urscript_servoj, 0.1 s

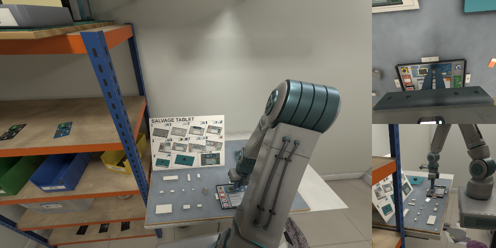R joints 39 25 8 136 -11 19 -17, 354 -180 43, 0 0 -100, -6 -100 0, 7. Torso joints 507. Base. Camera 9 137 732, 79 -12 -61, -16 -99 0
servoj([0.6766, 0.4411, 0.1437, 2.3763, -0.1992, 0.3307, -0.2956])
rq_move(239)
set_torso([0.507])
set_base([0.000, 0.000, 0.0000])

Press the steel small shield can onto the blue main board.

servoj([0.6721, 0.4502, 0.1391, 2.3755, -0.2021, 0.3230, -0.2921])
rq_move(236)
set_base([0.000, 0.000, -0.0001])
